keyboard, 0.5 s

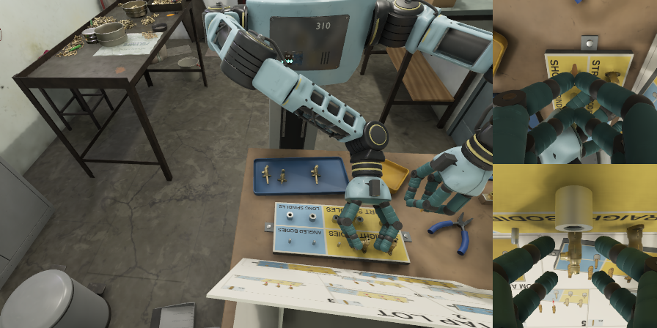R 217 519 244, -10 51 -85, 99 0 -11, 33, tips 19 -25 131, 19 25 131, -19 24 131, -19 -24 131. L 318 458 299, -28 96 3, -11 0 -99, 0, tips 19 7 131, 19 -8 131, -19 -6 130, -19 5 130. Base. Camera 567, -4 74 67, 100 6 0

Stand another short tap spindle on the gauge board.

R> a5 r57 w33 i1 x13 thumb -1 5 0 index 0 -7 -1 middle 0 -7 -1 ring 0 7 -1
